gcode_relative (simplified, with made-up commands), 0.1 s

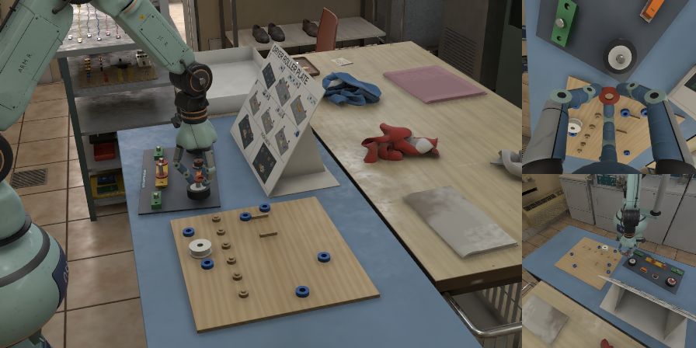R 434 168 950, -1 -1 -100, 99 -13 0, 26, tips 0 -20 146, 18 10 146, -18 10 146. Base. Camera 260 -1212 1685, 20 86 -47, 97 -25 -4

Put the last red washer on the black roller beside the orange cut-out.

G91 G1 X-0.8 Y13.1 Z-3.2 A0.0 B0.1 C-0.3 S10.6
